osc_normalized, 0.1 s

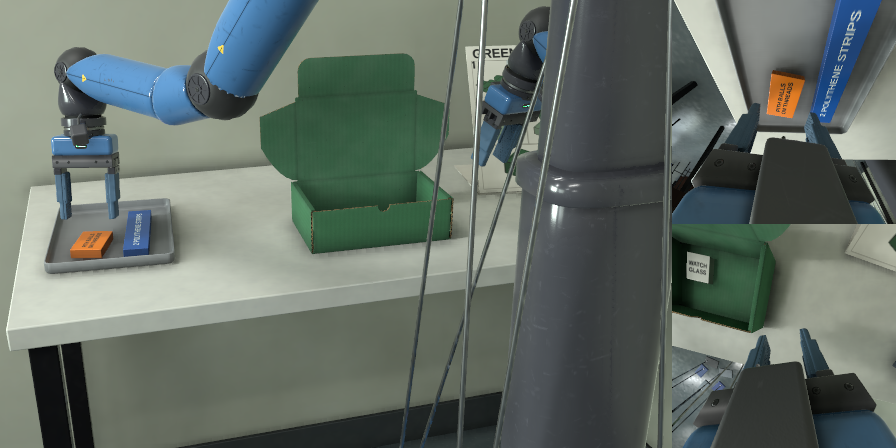R 369 -112 141, 28 19 -94, 39 -92 -8, 45. L 476 546 71, -17 4 -98, -24 -97 0, 66. Base. Camera -843 494 537, 90 -25 -36, -27 -96 0

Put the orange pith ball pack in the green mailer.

[0.000, 0.000, 0.000, 0.000, 0.000, 0.000, 0.05, -0.003, 0.002, -0.008, -0.029, -0.115, -0.007, -0.40, 0.000, 0.000, 0.000]
